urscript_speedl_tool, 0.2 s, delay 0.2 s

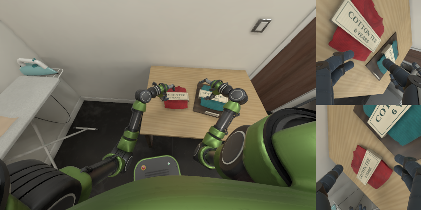R 323 594 485, -26 83 50, 38 56 -73, 99, tips 0 -59 145, 12 58 147, -12 58 147. L 84 601 458, 53 77 36, 63 -64 43, 55, tips 0 36 145, 12 -35 147, -12 -35 147. Base. Camera 767, 0 85 52, 100 0 0

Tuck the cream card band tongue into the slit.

halt
